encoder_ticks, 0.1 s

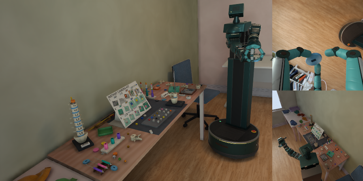R joints -42 72 86 -20 -111 -164, 520 353 443, 12 10 -99, -97 -21 -14, 41, tips 0 -28 137, 26 15 139, -24 14 137. Torso joints 610. Base. Camera 2089 922 841, -59 -73 -33, -75 66 -12
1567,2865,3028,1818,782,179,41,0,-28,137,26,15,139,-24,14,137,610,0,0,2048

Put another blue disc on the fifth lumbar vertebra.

1567,2864,3031,1819,780,179,25,0,-21,133,27,15,139,-16,9,132,610,0,0,1983
